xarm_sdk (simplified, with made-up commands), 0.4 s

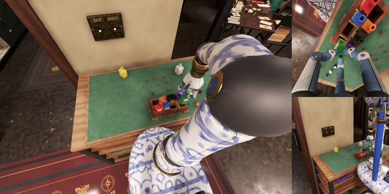R 308 -176 164, 1 0 -100, 100 4 1, 11, tips 0 -13 146, 13 8 146, -11 7 146. Base. Head -15 55. Camera 10 132 662, 55 -15 -82, -26 -97 0
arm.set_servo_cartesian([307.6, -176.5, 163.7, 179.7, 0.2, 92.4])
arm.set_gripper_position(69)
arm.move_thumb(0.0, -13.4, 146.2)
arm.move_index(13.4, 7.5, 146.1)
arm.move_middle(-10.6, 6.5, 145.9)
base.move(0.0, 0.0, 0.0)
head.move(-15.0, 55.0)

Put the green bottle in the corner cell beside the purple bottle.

arm.set_servo_cartesian([307.4, -177.0, 157.5, 179.7, 0.2, 92.3])
arm.set_gripper_position(0)
arm.move_thumb(0.0, -2.6, 141.1)
arm.move_index(-1.0, -1.1, 138.1)
arm.move_middle(3.2, 0.3, 137.3)
base.move(0.0, -0.1, 0.0)
